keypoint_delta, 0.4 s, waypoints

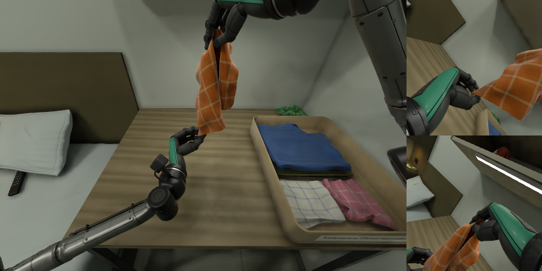R 23 79 384, -36 86 36, -49 -50 72, 0, tips 15 54 118, 20 60 126, 3 57 125, -13 51 122, -27 53 110. L -10 311 372, 75 -6 66, 66 0 -75, 11, tips 15 -35 124, 21 -60 125, 4 -63 125, -13 -61 122, -27 -63 109. Base. Head 0 32. Camera 1284, 0 65 76, 100 0 0

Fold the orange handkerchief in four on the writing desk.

R499500500t505519489i500477490m502491496r500500500l500501500 L500500500494500504504500494t500496501i500504501m500506501r500506500l500507500 B500500500
